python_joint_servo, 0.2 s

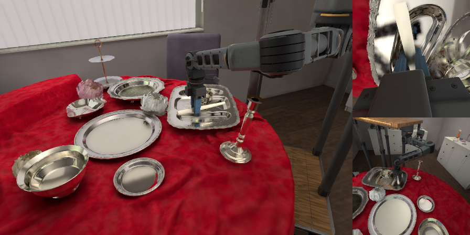R joints 18 96 103 113 90 75 94, 486 -455 84, 0 -2 -100, -70 -72 2, 18. Torso joints 235. Camera 1264 -168 535, -77 -38 -51, -42 91 -5
arm.servo_j([0.307, 1.679, 1.798, 1.971, 1.574, 1.303, 1.647])
arm.gripper.move(0.018)
torso.move(0.235)

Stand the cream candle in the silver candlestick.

arm.servo_j([0.228, 1.715, 1.703, 1.990, 1.436, 1.332, 1.680])
arm.gripper.move(0.000)
